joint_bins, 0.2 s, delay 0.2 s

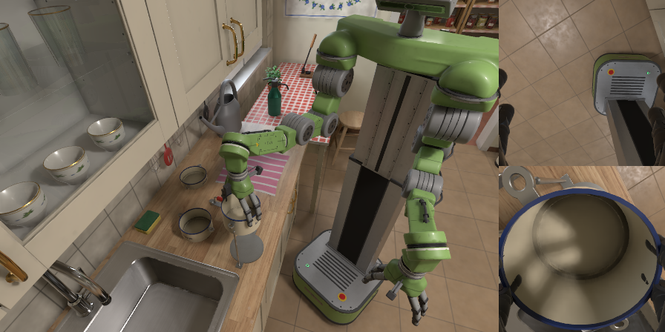R joints -7 15 81 18 117 151 35, 580 -137 237, 0 0 -100, 1 100 0, 119, tips 19 -71 147, 18 65 148, -18 66 147, -18 -68 147. L joints 22 -34 89 59 61 -149 130, 414 330 136, 0 0 -100, 0 -100 0, 126, tips 18 74 147, 18 -74 147, -18 -74 147, -18 74 147. Torso joints 831. Base. Camera 910 357 940, -45 -60 -66, -77 64 -5

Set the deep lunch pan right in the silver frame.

128 127 127 130 129 127 129 211 128 128 128 128 128 128 128 128 128 128 128 128 128 128 128 128 128 128 128 255 128 128 128 128 128 128 128 128 128 128 128 128 128 128 128 128
